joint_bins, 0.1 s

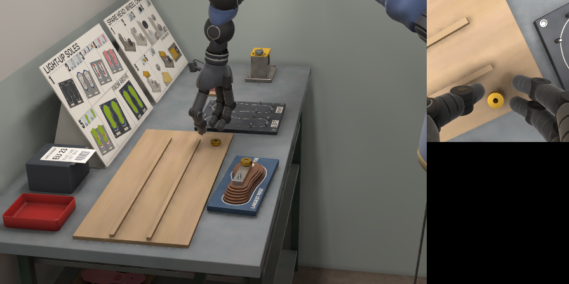R joints 130 63 -131 124 -76 4 -73, 625 -438 62, 11 -5 -99, -77 -63 -5, 33, tips 0 -28 176, 15 27 178, -15 26 178. Torso joints 595. Camera 870 1295 789, -13 -90 -41, -99 16 -3

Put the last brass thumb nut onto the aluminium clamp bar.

126 127 128 126 128 130 128 55 128 128 128 128 128 128 128 128 128 128
